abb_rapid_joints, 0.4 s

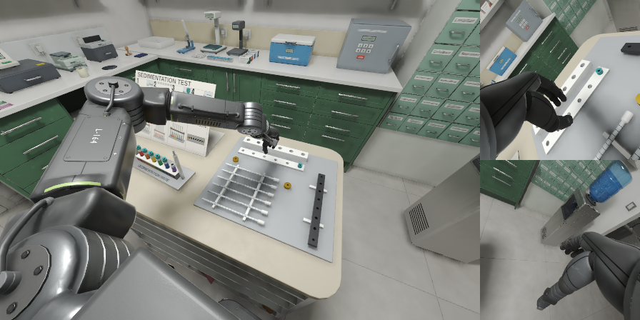R joints 5 124 5 134 83 -64 82, 416 -340 1116, 0 0 -100, 88 -48 0, 81, tips 13 -10 103, 18 89 104, 3 90 105, -11 90 102, -24 88 86. L joints 103 48 -113 104 59 -49 59, 592 182 981, 7 0 -100, -98 20 -7, 24, tips 13 -21 104, 20 -57 105, 5 -58 106, -8 -34 56, -18 -33 50. Torso joints 723. Base. Head 29 45. Camera 124 40 1396, 62 35 -70, 49 -87 0
T_ROB_R: MoveAbsJ [4.7,123.6,4.9,133.6,83.0,-64.3,82.1], vmax, fine, tool0;
T_ROB_R: g_MoveTo 80.6;
T_ROB_R: Set_thumb [12.6,-10.4,103.3];
T_ROB_R: Set_index [17.7,89.0,104.3];
T_ROB_R: Set_middle [3.3,89.6,105.3];
T_ROB_R: Set_ring [-10.5,89.9,102.2];
T_ROB_R: Set_little [-23.6,87.9,85.7];
T_ROB_L: MoveAbsJ [102.7,48.4,-112.6,103.6,59.0,-48.6,59.0], vmax, fine, tool0;
T_ROB_L: g_MoveTo 24.0;
T_ROB_L: Set_thumb [12.7,-20.9,104.4];
T_ROB_L: Set_index [19.6,-57.3,105.1];
T_ROB_L: Set_middle [5.0,-57.8,105.6];
T_ROB_L: Set_ring [-8.4,-33.7,55.8];
T_ROB_L: Set_little [-18.1,-33.3,50.0];
Set_torso [723.2];
Set_base [0.0,0.0,0.0];
Set_head [29.3,44.7];

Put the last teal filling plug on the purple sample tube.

T_ROB_R: MoveAbsJ [4.9,123.5,4.8,133.6,83.1,-64.3,82.0], vmax, fine, tool0;
T_ROB_L: MoveAbsJ [95.5,28.1,-111.0,78.3,76.2,-40.0,36.6], vmax, fine, tool0;
T_ROB_L: g_MoveTo 23.8;
T_ROB_L: Set_thumb [12.8,-20.8,104.4];
T_ROB_L: Set_index [19.6,-56.8,105.1];
T_ROB_L: Set_middle [4.9,-57.8,105.6];
T_ROB_L: Set_little [-17.7,-33.3,49.7];
Set_base [-0.1,0.0,0.0];
Set_head [29.2,44.7];
